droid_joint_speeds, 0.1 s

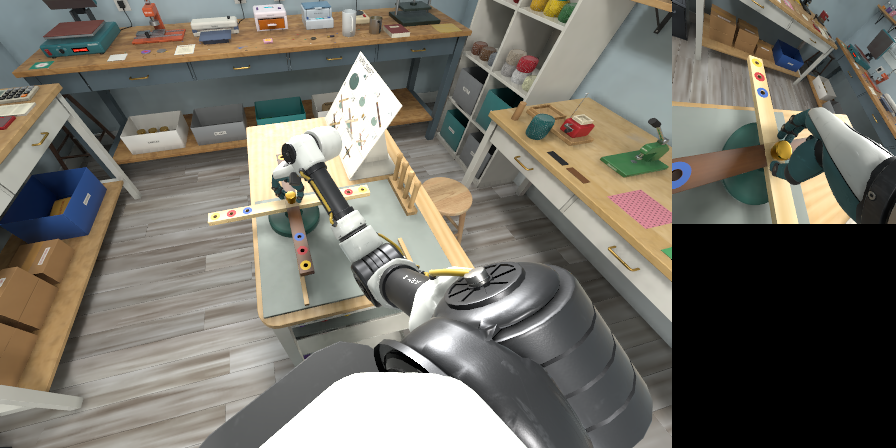R joints 29 15 89 32 -86 -26, 566 -274 107, 0 -1 -100, 87 49 0, 36, tips 15 21 125, 24 72 126, 7 72 125, -10 40 66, -21 39 60. Torso joints 452. Base. Head -37 52. Camera 52 -50 668, 49 -37 -79, -60 -80 0

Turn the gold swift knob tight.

[0.74, -0.01, -1.13, 0.60, -0.83, -2.02, 0.63, 0.000, 0.000, 0.000, 0.000, 0.000, 0.000, 0.000, 0.000, 0.000, 0.000, 0.000, 0.000, 0.000, 0.000, 0.000, 0.000, 0.000, 0.000, 0.00, 0.00, 0.00]
